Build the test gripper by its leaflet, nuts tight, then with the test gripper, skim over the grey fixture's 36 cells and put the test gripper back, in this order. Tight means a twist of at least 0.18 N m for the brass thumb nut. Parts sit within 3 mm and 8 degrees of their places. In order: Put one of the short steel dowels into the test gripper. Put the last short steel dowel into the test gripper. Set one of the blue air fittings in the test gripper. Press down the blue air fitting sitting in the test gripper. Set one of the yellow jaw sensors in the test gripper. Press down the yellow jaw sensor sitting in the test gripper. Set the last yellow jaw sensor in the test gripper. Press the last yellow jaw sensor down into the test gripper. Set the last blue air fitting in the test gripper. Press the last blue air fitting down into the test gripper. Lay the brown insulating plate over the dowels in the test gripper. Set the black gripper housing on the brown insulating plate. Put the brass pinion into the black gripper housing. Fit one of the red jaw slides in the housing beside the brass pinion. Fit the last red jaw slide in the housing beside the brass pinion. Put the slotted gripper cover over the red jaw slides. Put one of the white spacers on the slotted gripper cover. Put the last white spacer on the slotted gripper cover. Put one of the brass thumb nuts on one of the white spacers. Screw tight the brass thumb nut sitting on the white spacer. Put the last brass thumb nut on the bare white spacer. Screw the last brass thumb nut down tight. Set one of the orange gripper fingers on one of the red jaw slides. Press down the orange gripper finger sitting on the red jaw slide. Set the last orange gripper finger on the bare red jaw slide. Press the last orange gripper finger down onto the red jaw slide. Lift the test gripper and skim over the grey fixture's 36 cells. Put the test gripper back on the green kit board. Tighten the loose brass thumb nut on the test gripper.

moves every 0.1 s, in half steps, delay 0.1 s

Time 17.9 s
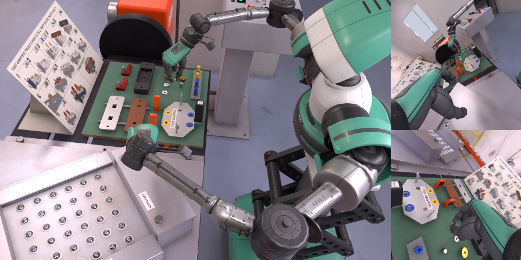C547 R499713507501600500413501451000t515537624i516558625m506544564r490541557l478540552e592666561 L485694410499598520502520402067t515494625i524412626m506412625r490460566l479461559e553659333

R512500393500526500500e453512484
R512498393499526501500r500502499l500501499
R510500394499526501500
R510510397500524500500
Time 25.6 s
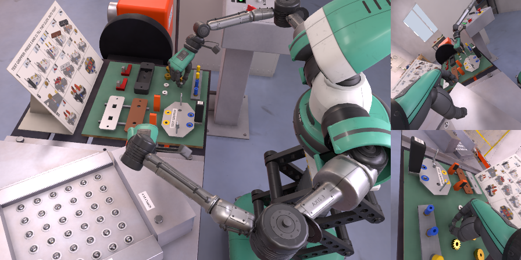C547 R505728527501600500427501432000t515535624i516556626m507544568r490540560l479540554e600665563 L485694410499598520502520402067t515494625i524412626m506412625r490460566l479461559e553659333

R501446499
R501422496m500500497r500501498l500501498
R500408480
R500412460499500499500m500500497r499501498l500501498
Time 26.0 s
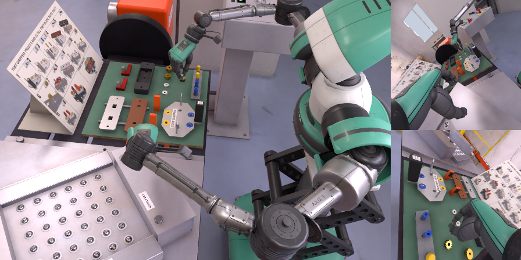C547 R505713525501600500427500432001t515535624i516556626m507544565r490541558l478541552e601662563 L485694410499598520502520402067t515494625i524412626m506412625r490460566l479461559e553659333

R499440428
R498472404e467500496
R496492391t502514495m500501499r500502499e458506491
R498504393
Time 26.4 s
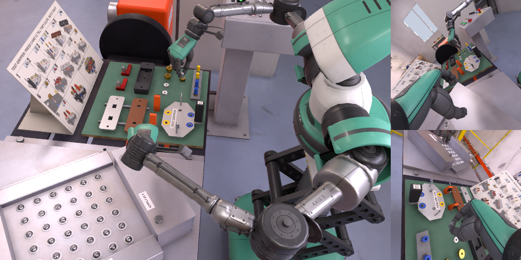C547 R504705506501600500427501432001t515535624i516556626m507545563r490542556l478541551e595663562 L485694410499598520502520402067t515494625i524412626m506412625r490460566l479461559e553659333

R500536407
R500564429
R502574462
R500568489
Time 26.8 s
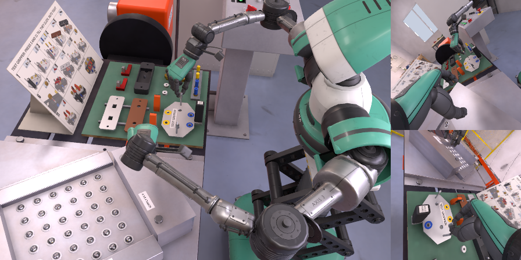C547 R505716491502600500427501432001t515535624i516556626m507545562r490543556l478541551e588668559 L485694410499598520502520402067t515494625i524412626m506412625r490460566l479461559e553659333

R500550500
R501534501
R501516501
hold
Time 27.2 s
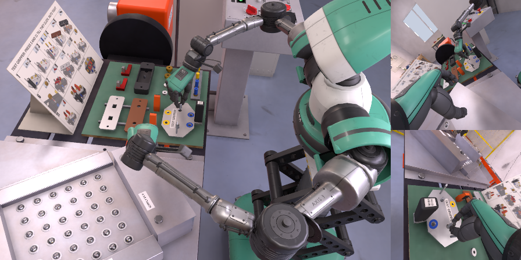C547 R505724491502600499427501432001t515535624i516556626m507545562r490543556l478541551e588670559 L485694410499598520502520402067t515494625i524412626m506412625r490460566l479461559e553659333

hold
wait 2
R500502500497500503500
R501504501493500507500
R503504503491500508500
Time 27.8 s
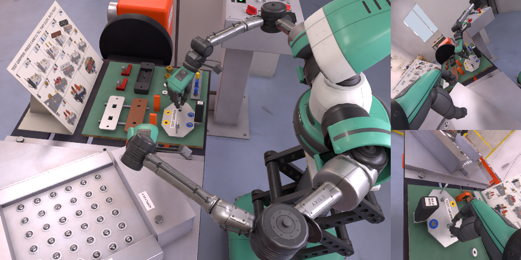C547 R504725491500600498427499432001t515535624i516556626m507545562r490543556l478541551e589669560 L485694410499598520502520402067t515494625i524412626m506412625r490460566l479461559e553659333

R503504503493500507500
R501506501496500504500
R500508500
R500508500
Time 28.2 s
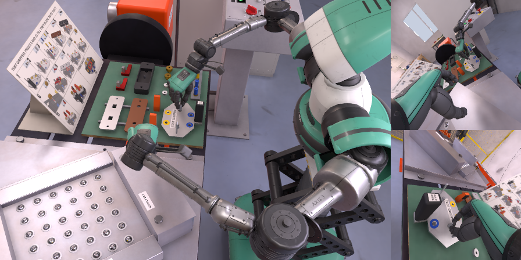C547 R505726491496600494427492432001t515535624i516556626m507545562r490543556l478541551e591669560 L485694410499598520502520402067t515494625i524412626m506412625r490460566l479461559e553659333

R500508500
R500508500
R500508500
R500506500
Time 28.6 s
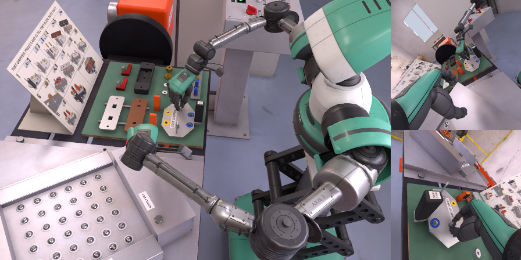C547 R505728491496600494427493432001t515535624i516556626m507545562r490543556l478541551e591670560 L485694410499598520502520402067t515494625i524412626m506412625r490460566l479461559e553659333

hold
hold
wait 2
Rt501507498i501492497
R500498500t500499500i500499500
